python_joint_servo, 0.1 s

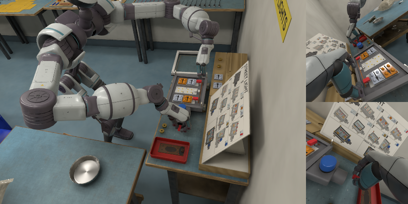R joints 133 58 -119 113 -127 52 -112, 752 -264 876, 0 0 -100, 100 4 0, 8, tips 22 43 153, 34 72 155, 9 72 154. L joints 106 44 -75 93 103 -64 -39, 765 95 937, 2 -4 -100, -14 99 -4, 35, tips 23 -20 140, 23 -96 141, 9 -54 92. Torso joints 394. Base. Camera 995 -907 1769, -35 61 -71, 91 39 -12
right.servo_j([2.327, 1.017, -2.071, 1.967, -2.212, 0.902, -1.948])
right.gripper.move(0.008)
right.move_thumb(0.022, 0.043, 0.153)
right.move_index(0.034, 0.072, 0.155)
right.move_middle(0.009, 0.072, 0.154)
left.servo_j([1.855, 0.765, -1.301, 1.620, 1.802, -1.115, -0.686])
left.gripper.move(0.035)
left.move_thumb(0.023, -0.020, 0.140)
left.move_index(0.023, -0.096, 0.141)
left.move_middle(0.009, -0.054, 0.092)
torso.move(0.394)
base.move(0.000, 0.000, 0.000)

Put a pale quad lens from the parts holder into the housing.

right.servo_j([2.326, 1.016, -2.071, 1.965, -2.211, 0.901, -1.948])
right.gripper.move(0.000)
right.move_thumb(0.026, 0.069, 0.143)
right.move_index(0.031, 0.056, 0.149)
right.move_middle(0.008, 0.061, 0.148)
left.servo_j([1.863, 0.756, -1.288, 1.476, 1.860, -1.178, -0.816])
left.move_thumb(0.023, -0.020, 0.139)
left.move_index(0.023, -0.095, 0.141)
left.move_middle(0.009, -0.055, 0.093)
